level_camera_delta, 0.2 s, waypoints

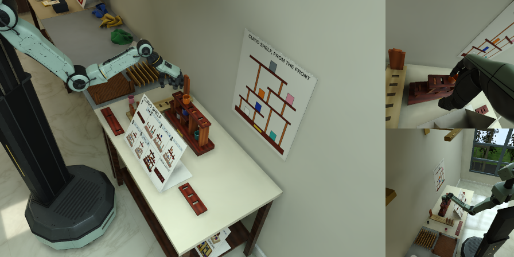R -72 1048 1329, 1 100 0, 100 -1 -5, 52, tips 19 7 149, 19 104 150, 8 53 90, -13 48 80. Base. Camera 2111, 3 72 70, 100 -4 0

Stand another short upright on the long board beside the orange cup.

R473510514499519501501t500500500i500500500m500500500r500500500
